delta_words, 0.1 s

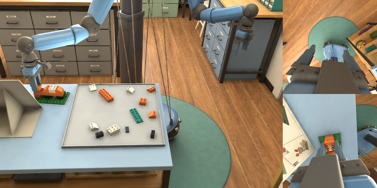R -496 772 1069, -1 100 0, 8 0 100, 30. L 561 691 1331, 0 100 0, -74 0 -67, 94. Base. Camera 1698, 1 60 80, 100 -2 0

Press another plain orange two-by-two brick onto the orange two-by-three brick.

R down 5 tipaway 0 close 30 L near 1 B500500500
